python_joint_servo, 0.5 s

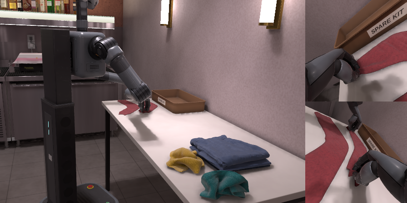R joints 20 39 -64 108 3 -53 55, 484 -34 815, 4 3 -100, 91 40 5, 0, tips 18 42 119, 25 58 123, 6 61 122, -14 61 121. L joints 32 36 -46 76 28 -45 35, 671 204 815, 2 0 -100, -99 17 -2, 0, tips 18 -44 119, 25 -59 122, 6 -61 123, -14 -61 121. Torso joints 724. Base. Camera -701 -1486 1367, 64 73 -25, 76 -65 4
right.servo_j([0.358, 0.684, -1.118, 1.887, 0.052, -0.931, 0.968])
right.gripper.move(0.000)
right.move_thumb(0.018, 0.042, 0.119)
right.move_index(0.025, 0.058, 0.123)
right.move_middle(0.006, 0.061, 0.122)
right.move_ring(-0.014, 0.061, 0.121)
left.servo_j([0.555, 0.628, -0.804, 1.326, 0.482, -0.786, 0.609])
left.gripper.move(0.000)
left.move_thumb(0.018, -0.044, 0.119)
left.move_index(0.025, -0.059, 0.122)
left.move_middle(0.006, -0.061, 0.123)
left.move_ring(-0.014, -0.061, 0.121)
torso.move(0.724)
base.move(0.000, 0.000, 0.000)

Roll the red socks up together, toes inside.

right.servo_j([0.358, 0.680, -1.119, 1.872, 0.052, -0.922, 0.967])
right.gripper.move(0.005)
right.move_thumb(0.017, 0.037, 0.122)
right.move_index(0.024, 0.058, 0.124)
right.move_middle(0.006, 0.060, 0.123)
right.move_ring(-0.014, 0.056, 0.121)
left.servo_j([0.557, 0.622, -0.807, 1.312, 0.485, -0.781, 0.605])
left.gripper.move(0.007)
left.move_thumb(0.017, -0.036, 0.122)
left.move_index(0.025, -0.060, 0.124)
left.move_middle(0.006, -0.060, 0.124)
left.move_ring(-0.014, -0.056, 0.121)
